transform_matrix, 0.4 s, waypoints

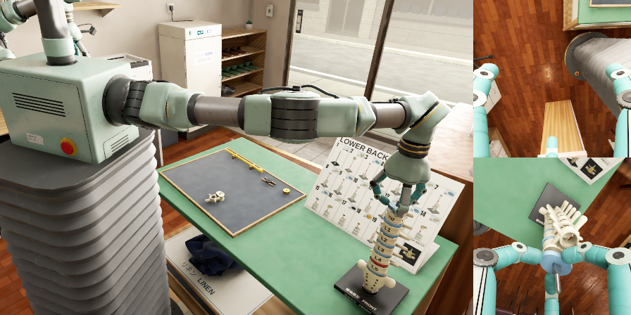R 130 -816 297, -2 -2 -100, -43 -90 2, 28, tips 0 -22 132, 19 10 133, -19 10 133. L 344 293 454, 0 0 -100, 0 -100 0, 142, tips 0 82 147, 71 -41 147, -71 -41 147. Base. Camera -592 -663 778, 82 28 -49, 34 -94 3
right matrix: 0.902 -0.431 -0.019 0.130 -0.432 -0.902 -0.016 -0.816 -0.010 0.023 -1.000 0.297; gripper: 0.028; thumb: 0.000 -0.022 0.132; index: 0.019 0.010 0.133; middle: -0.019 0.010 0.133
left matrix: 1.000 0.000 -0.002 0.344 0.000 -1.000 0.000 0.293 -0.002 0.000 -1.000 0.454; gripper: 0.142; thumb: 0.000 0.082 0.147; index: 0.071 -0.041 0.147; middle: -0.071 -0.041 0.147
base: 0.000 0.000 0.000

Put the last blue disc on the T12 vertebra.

right matrix: 0.901 -0.434 -0.015 0.130 -0.434 -0.901 -0.020 -0.816 -0.005 0.024 -1.000 0.287; gripper: 0.012; thumb: 0.000 -0.021 0.132; index: 0.015 0.010 0.131; middle: -0.015 0.010 0.131
left matrix: 1.000 0.000 -0.002 0.344 0.000 -1.000 -0.001 0.293 -0.002 0.001 -1.000 0.454
